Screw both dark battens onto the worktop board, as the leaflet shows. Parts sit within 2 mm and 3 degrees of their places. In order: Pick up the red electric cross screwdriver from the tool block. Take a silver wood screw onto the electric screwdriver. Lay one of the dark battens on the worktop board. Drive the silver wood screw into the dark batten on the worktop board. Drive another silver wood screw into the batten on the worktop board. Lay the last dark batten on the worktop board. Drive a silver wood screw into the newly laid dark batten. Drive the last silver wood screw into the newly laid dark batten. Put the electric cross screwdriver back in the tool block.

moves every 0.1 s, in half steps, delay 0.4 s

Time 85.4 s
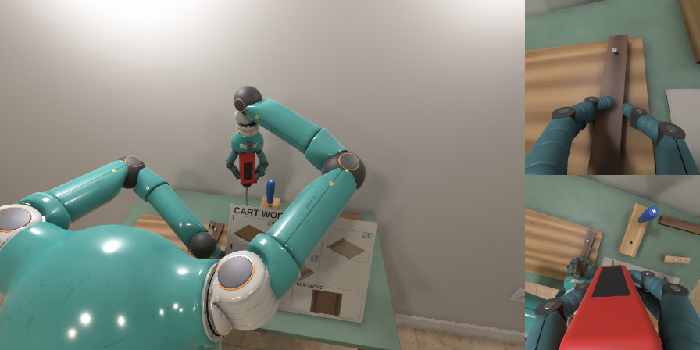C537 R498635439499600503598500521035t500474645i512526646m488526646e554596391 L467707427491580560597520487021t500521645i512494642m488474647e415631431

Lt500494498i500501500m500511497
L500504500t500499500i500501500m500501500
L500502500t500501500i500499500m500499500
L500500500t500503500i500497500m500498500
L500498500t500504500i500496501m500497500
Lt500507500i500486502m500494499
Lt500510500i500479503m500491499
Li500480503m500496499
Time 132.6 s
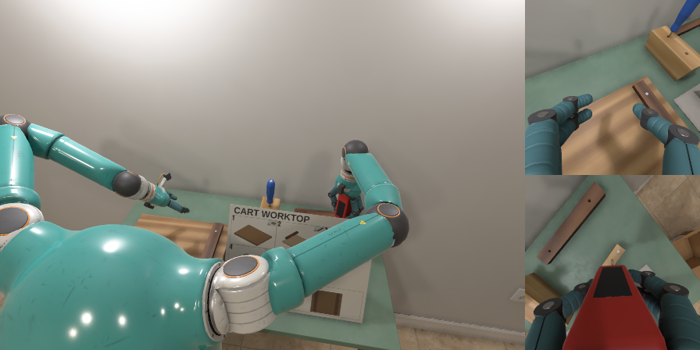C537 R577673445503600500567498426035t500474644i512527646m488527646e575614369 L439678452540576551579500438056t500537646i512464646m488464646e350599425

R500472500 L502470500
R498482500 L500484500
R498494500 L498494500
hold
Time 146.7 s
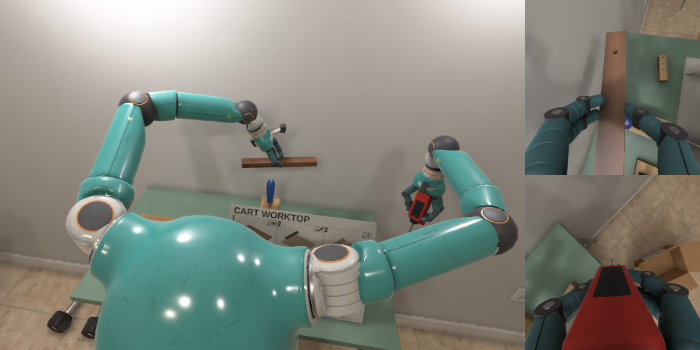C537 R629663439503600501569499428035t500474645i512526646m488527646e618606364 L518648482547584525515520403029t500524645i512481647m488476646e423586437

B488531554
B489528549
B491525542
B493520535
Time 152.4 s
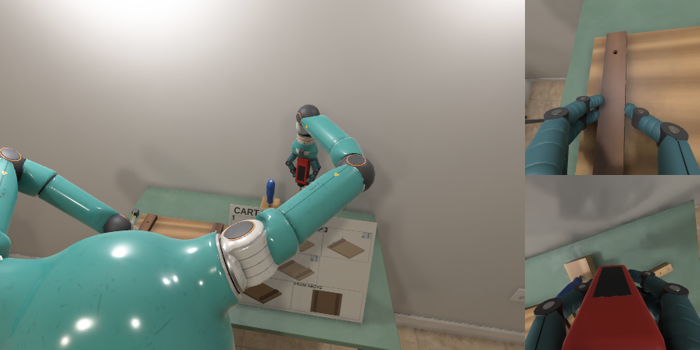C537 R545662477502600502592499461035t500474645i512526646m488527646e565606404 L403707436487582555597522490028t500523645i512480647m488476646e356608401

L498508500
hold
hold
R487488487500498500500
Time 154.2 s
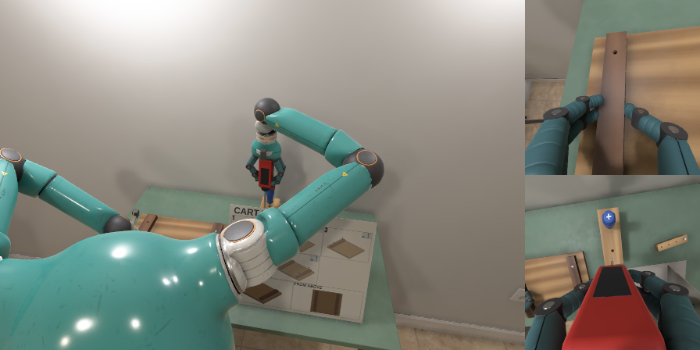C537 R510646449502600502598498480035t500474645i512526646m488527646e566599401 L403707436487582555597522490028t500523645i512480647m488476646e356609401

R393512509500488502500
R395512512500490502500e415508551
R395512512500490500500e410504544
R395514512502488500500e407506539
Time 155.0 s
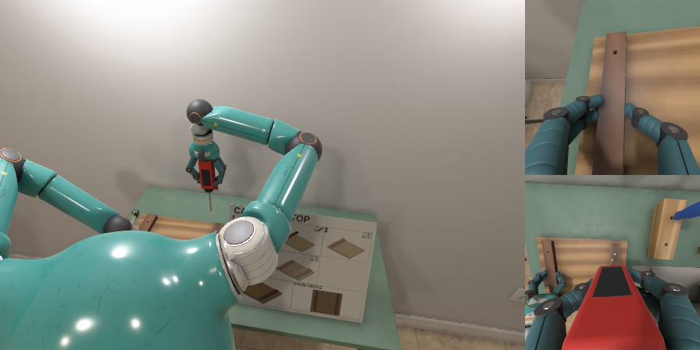C537 R464650449502600502600498497035t500474645i512526646m488527646e533604426 L403707436487582555597522490028t500523645i512480647m488476646e356608401

R395514510502488500500
R395514510502488500500
R397514510502490500500 L498510498
R404516509502490500500
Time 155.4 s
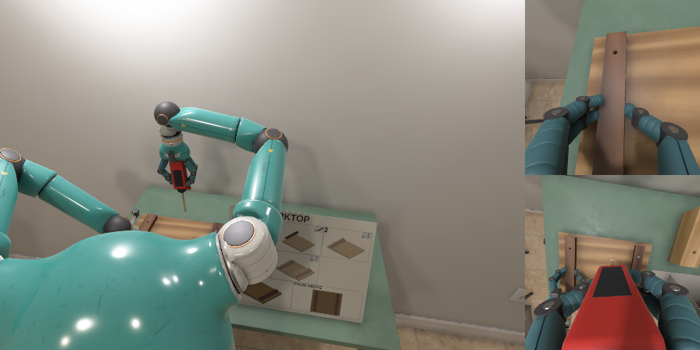C537 R441653451502600502600498507035t500474645i512526646m488527646e512606432 L403707436487583555597522490028t500523645i512480647m488476646e356608401

R416522510502490500500
R447528507
R479532503500498502500
R497522503
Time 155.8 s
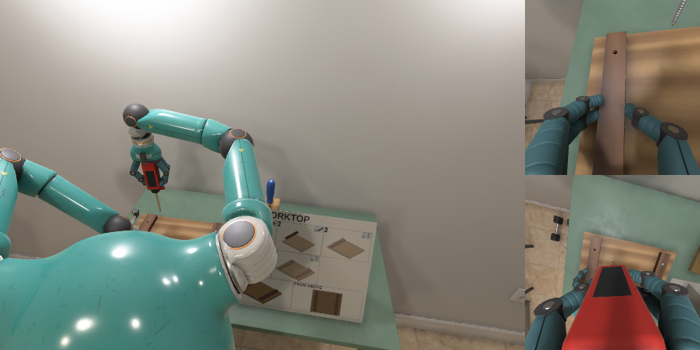C537 R418656453502600502599498515035t500474645i512526646m488527646e489607432 L403707436487582555597522490028t500523645i512480647m488476646e356609401

hold
R498498500
hold
hold
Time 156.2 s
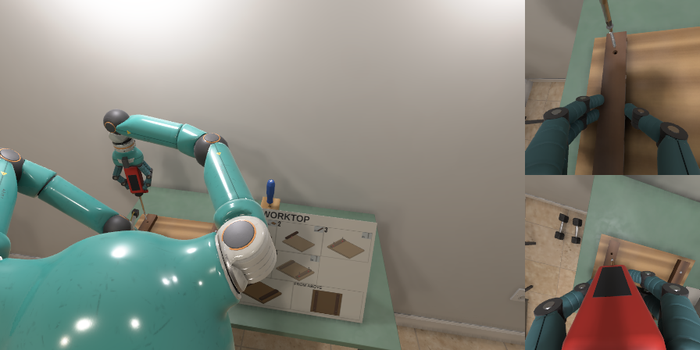C537 R406662454502600503598498520035t500474645i512526646m488527646e476610429 L403707436488582555597522490028t500523645i512480647m488476646e356609401

hold
hold
R502498502
hold
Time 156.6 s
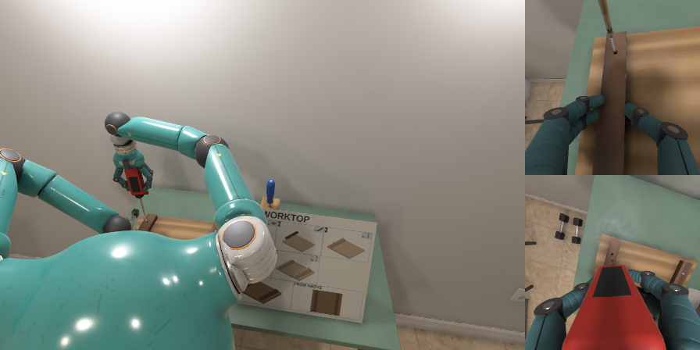C537 R406663454501600503598498520035t500474645i512526646m488527646e476611429 L403707436488582555597522490028t500523645i512480647m488476646e356609401

R500500502
hold
hold
R500500502
R499502504
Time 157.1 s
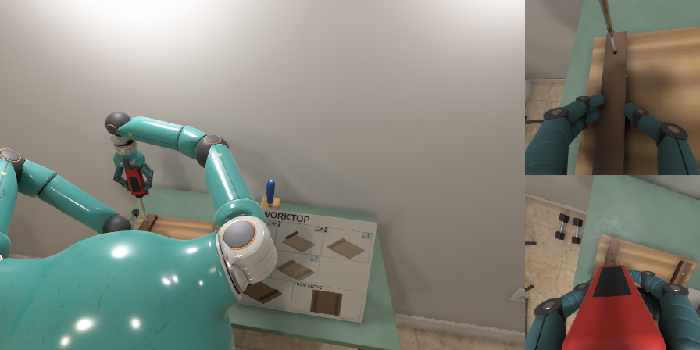C537 R406663454501600503598499520035t500474645i512526646m488527646e476611429 L403707436488582555597522490028t500523645i512480647m488476646e356609401

R498506508
R498508508
R498508508502500500500
R499508506
R499508504
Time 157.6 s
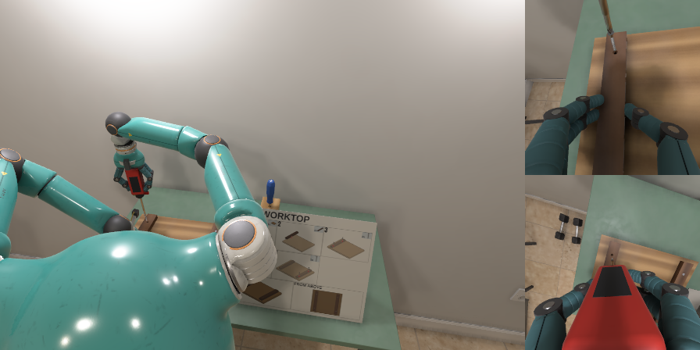C537 R406664455501600503598499520035t500474645i512526646m488527646e475611429 L403707436488582555597522490028t500523645i512480647m488476646e356609401

R499510504
R500510502
R500510502
R500508502
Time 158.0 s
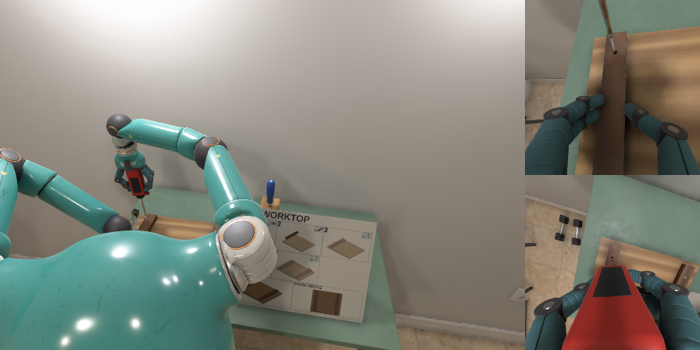C537 R405666456501600503598499520035t500474645i512526646m488527646e475612428 L403707436488582555597522490028t500523645i512480647m488476646e356609401

R500510500
R500510500
R500510500
R500508502
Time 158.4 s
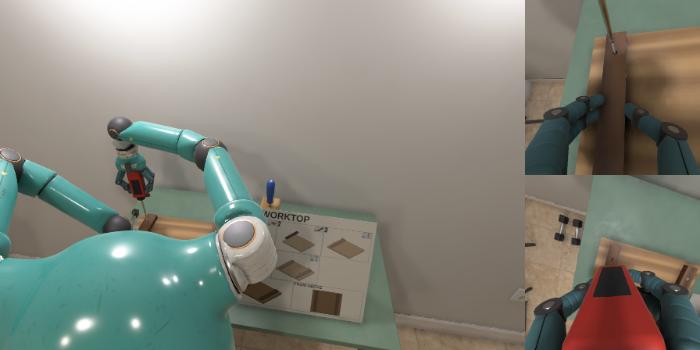C537 R405669457501600503598499520035t500474645i512526646m488527646e475613428 L403707436488582555597522490028t500523645i512480647m488476646e356609401

R500510500
R500510500
R500510500
R500498500
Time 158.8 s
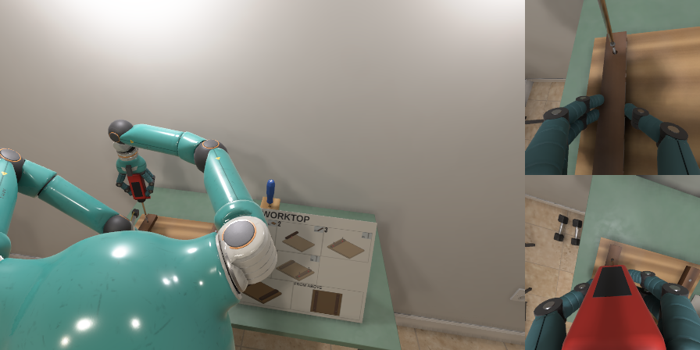C537 R405671457501600503598499520035t500474645i512526646m488527646e475614429 L403707436488582555597522490028t500523645i512480647m488476646e356609401

hold
hold
hold
hold
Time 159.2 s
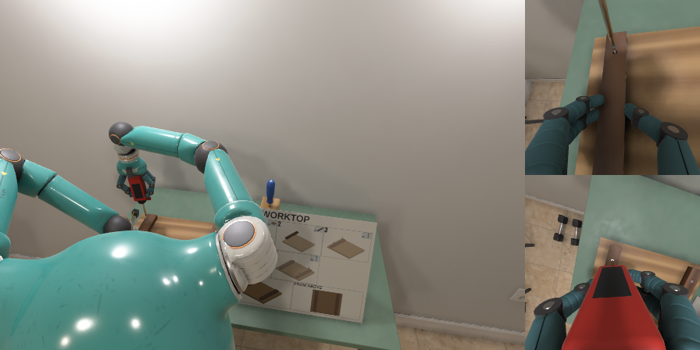C537 R405672457501600504598499520035t500474645i512526646m488527646e475615429 L403707436487582555597522490028t500523645i512480647m488476646e356609401

hold
R500502502
R500506502
R500510502
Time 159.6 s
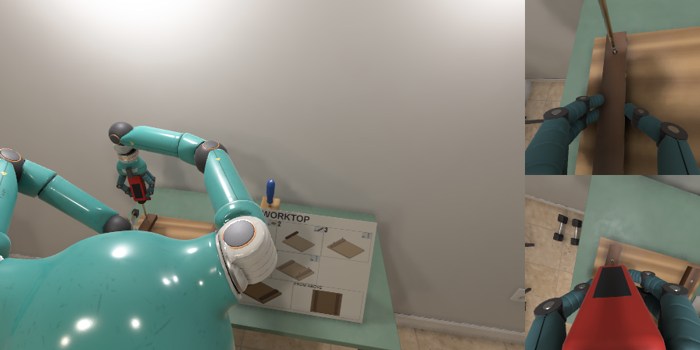C537 R405672456501600503598499520035t500474645i512526646m488527646e475615429 L403707436488582555597522490028t500523645i512480647m488476646e356609401

R500512500
R500512500
R500514500 L500512500
hold
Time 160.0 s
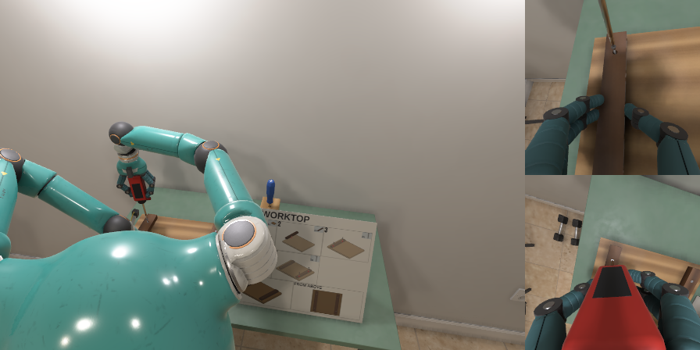C537 R405672457501600504598499520035t500474645i512526646m488527646e475615429 L403707436487582555597522490028t500523645i512480647m488476646e356609401

hold
R502514502 L498510500
hold
hold
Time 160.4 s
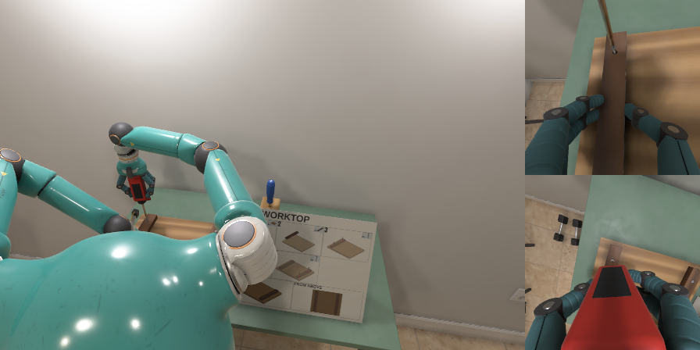C537 R405672456501600504598499520035t500474644i512526646m488527646e475615428 L403707436487582555597522490028t500523645i512480647m488476646e356609401

hold
L498508500
hold
hold
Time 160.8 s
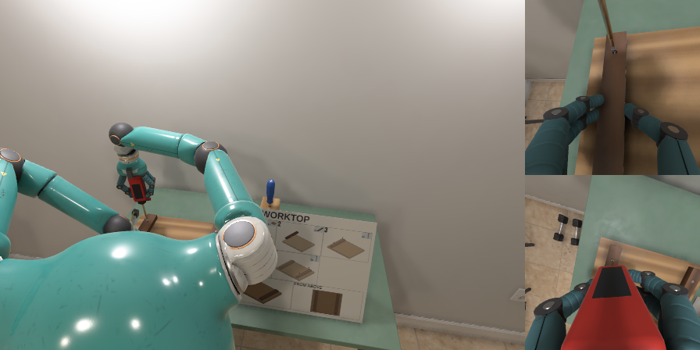C537 R405673456501600504598499520035t500474644i512526646m488527646e475616429 L403707436487582555597522490028t500523645i512480647m488476646e356609401

R500514502
R500518502
R502520502 L500510500
R502522502
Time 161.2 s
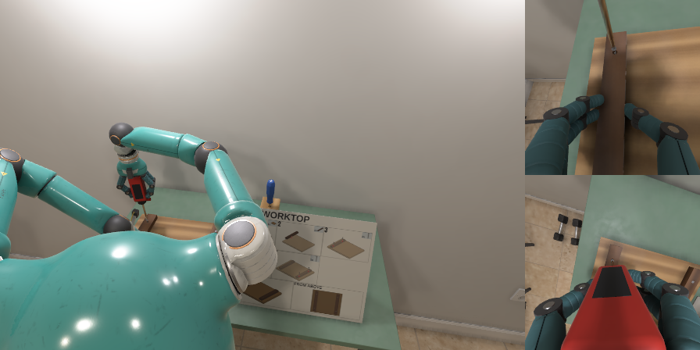C537 R405673456501600503598499520035t500474644i512526646m488527646e475616429 L403707436487582555597522490028t500523645i512480647m488476646e355609401

R502524502
Ri500472490m500472490
R502526500 L498512500
hold
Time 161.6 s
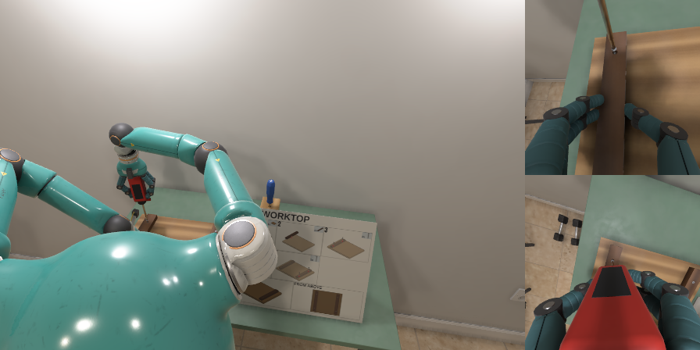C537 R405673457500600504598499520035t500474644i512526646m488527646e475616429 L403707436487582555597522490028t500523645i512480647m488476646e356609401

R502524502 L498510500
hold
R502524502
hold
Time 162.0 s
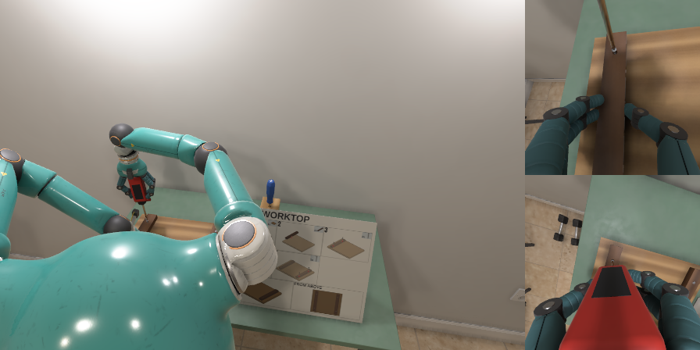C537 R405674456500600504598499520035t500474644i512526646m488527646e475616428 L403707436487582555597522490028t500523645i512480647m488476646e356609401

R502524502
hold
hold
R502524502
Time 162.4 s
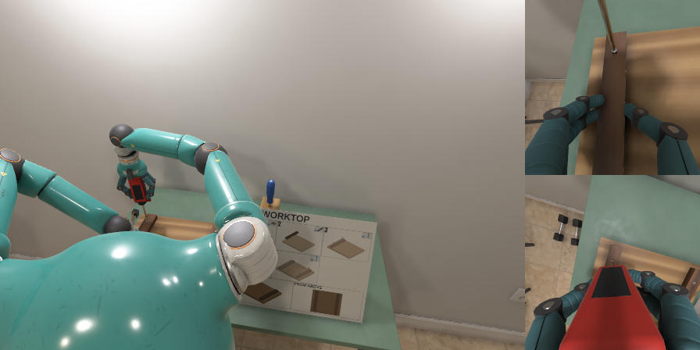C537 R405674456500600504598499520035t500474644i512526646m488527646e475616429 L403707436487582555597522490028t500523645i512480647m488476646e355609401

hold
R502524502
hold
R502524500
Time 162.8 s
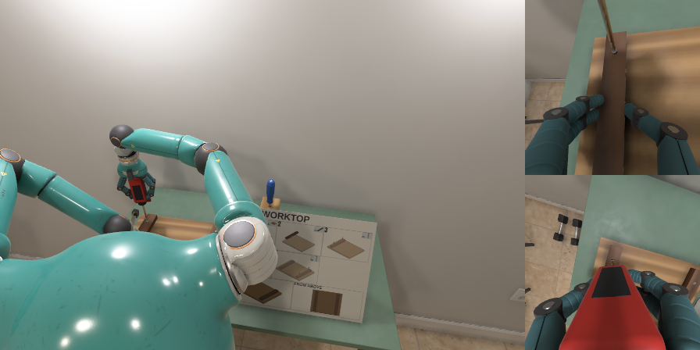C537 R405674457500600504598499520035t500474644i512526646m488527646e475616429 L403707436487582555597522490028t500523645i512480647m488476646e355609401

R502526500
hold
hold
L500512500
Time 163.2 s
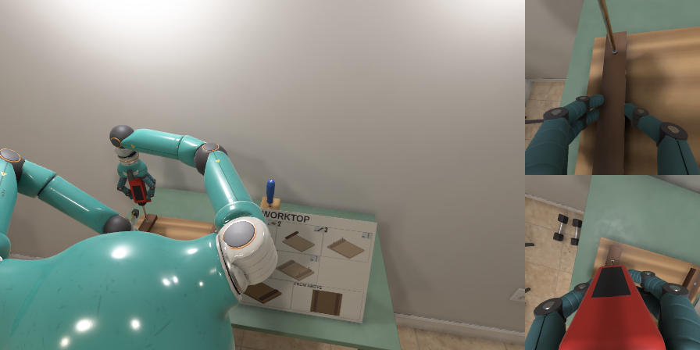C537 R405675457500600504598499520035t500474644i512526646m488527646e475617429 L403707436487582555597522490028t500523645i512480647m488476646e355609401

R502526502
hold
hold
R502526502
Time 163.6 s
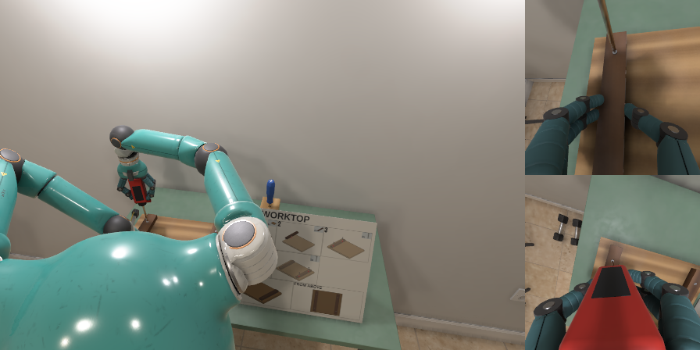C537 R405675456500600504598499520035t500474644i512526646m488527646e475617429 L403707436487582555597522490028t500523645i512480647m488476646e355609401

hold
R502526502
hold
R502526502
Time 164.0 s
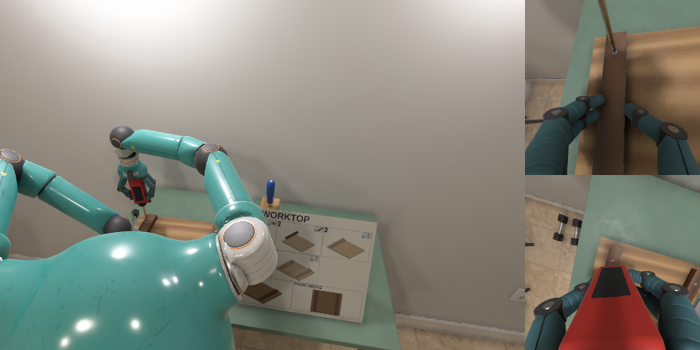C537 R405675456500600504598499521035t500474644i512526646m488527646e475617429 L403707436487582555597522490028t500523645i512480647m488476646e356609401

hold
hold
hold
hold
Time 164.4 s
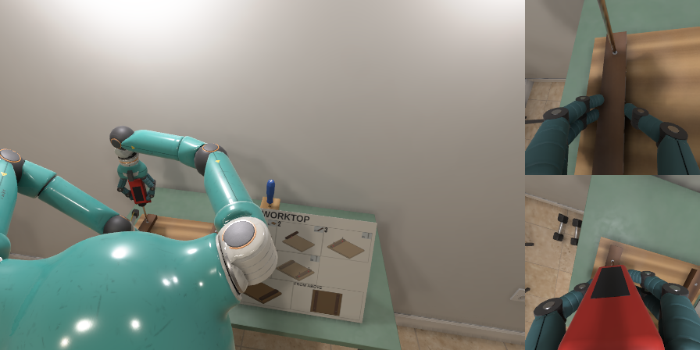C537 R405675456500600504598499521035t500474644i512526646m488527646e475617429 L403707436487582555597522490028t500523645i512480647m488476646e356609401

R502506502 L498510500t500494499i500509497m500507498
R508486502 L500508500t500499500i500501500m500501500
R533468501500508500500 L500506500t500502500i500498500m500499500
R562456497500514500500 L498502500t500503500i500497500m500498500
R587466495498516500500 L498486500t500504500i500496500m500497500
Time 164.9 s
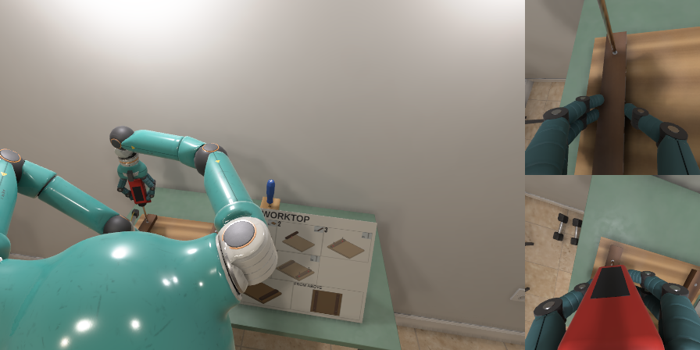C537 R405675456500600504598499521035t500474644i512526646m488527646e475617429 L403707436487582555597522490028t500523645i512480647m488476646e356609401

R600482491498518500500 L496466499t500508500i500489500m500492500
R604488492498518500500 L484448497500502498500t500513500i500487500m500491500
R604490492498518500500 L466442495501502496500t500509500i500489500
R602490492498518500500 L437458488502504492500e428456447
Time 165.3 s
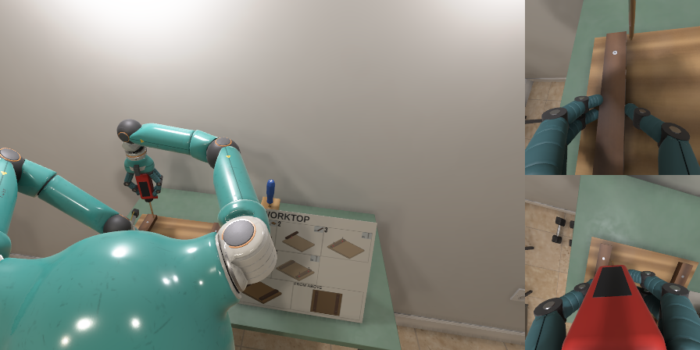C537 R414669456501600504599499514035t500474644i512526646m488527646e483614431 L403707436487583555597522490033t500526645i512478647m488474646e355609401

R605490490498518500500 L414476483502506490500e408470426
R604490492498516500500 L404484481503506488500
R604488492498516500500 L404484481505506489500e391504390
R604492492498518498500 L404488481505506489500e394520376
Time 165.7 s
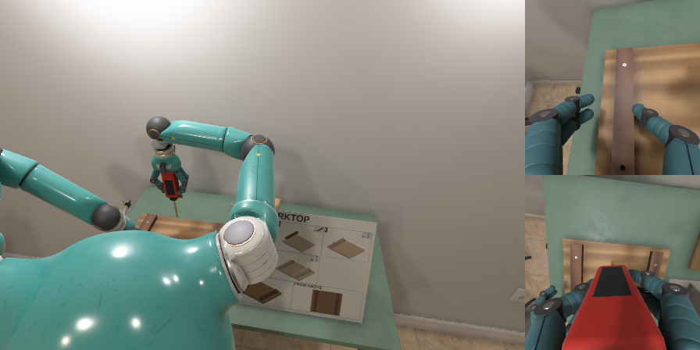C537 R440665454501600504600499499035t500474644i512527646m488527646e512611433 L395694435491582556597519488055t500537645i512465647m488465646e345597393

R602488492498518498500 L403484483505506489500e410516368
R602490492498518500500 L403482483505506489500e433504368
R606490493500518500500 L403482483505506489500e455498377
R606492493498516500500 L409484484503506488500e472496395
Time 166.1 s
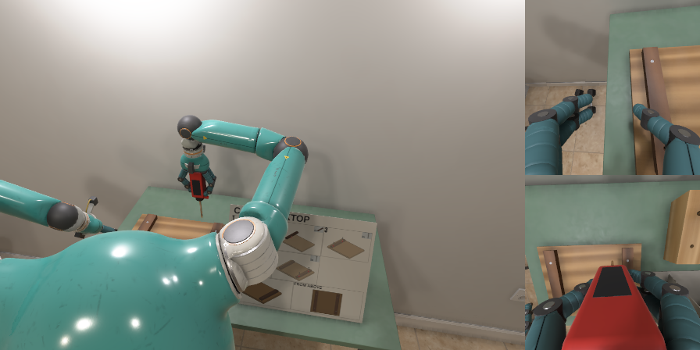C537 R463662453501600503599499486035t500474644i512527646m488527646e533609427 L375690431500581559598511484056t500537645i512464647m488464646e322597369

R604492494498516500500 L419486486502506490500
R604502492498518498500 L439494489502504492500
R604494494500518498500 L458488497503502495500
R607500491498518500500 L478496497500502498500
